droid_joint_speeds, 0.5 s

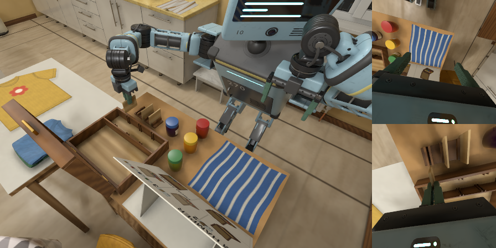R joints 131 64 -87 100 -84 100 -142, 508 -379 127, 0 0 -100, 2 100 0, 4. L joints 158 44 -77 107 128 -115 75, 380 206 346, 0 0 -100, 0 100 0, 110. Torso joints 321. Base. Camera 904 248 757, -53 -40 -75, -62 79 2

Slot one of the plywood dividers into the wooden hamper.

[-0.01, -0.34, -0.04, -0.55, -0.06, -0.03, -0.26, 1.00, 0.01, 0.00, 0.00, 0.00, 0.00, 0.00, 0.00, 0.00, -0.003, 0.000, 0.000, 0.000]
